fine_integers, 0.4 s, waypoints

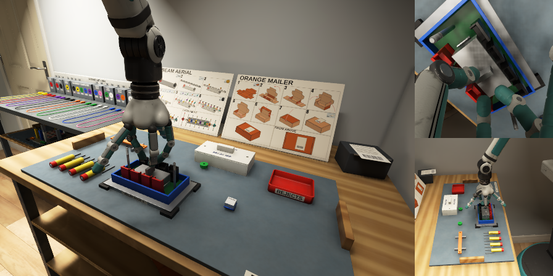R 558 -20 98, 0 0 -100, -21 -98 0, 27, tips 0 -22 147, 111 -36 131, 13 18 147, -12 17 146, -113 -37 129. Base. Camera 166 -254 338, 90 21 -38, 25 -97 5
55809,-1950,9765,-31227,3267,3,2686,0,-2152,14665,11104,-3619,13087,1294,1762,14698,-1231,1691,14632,-11262,-3661,12909,0,0,0

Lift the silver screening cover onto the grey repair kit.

55809,-1950,7365,-31252,3270,-24,2746,0,-2213,14670,11225,-3654,12997,1307,1756,14700,-1231,1705,14629,-11270,-3647,12901,-6,-7,-2
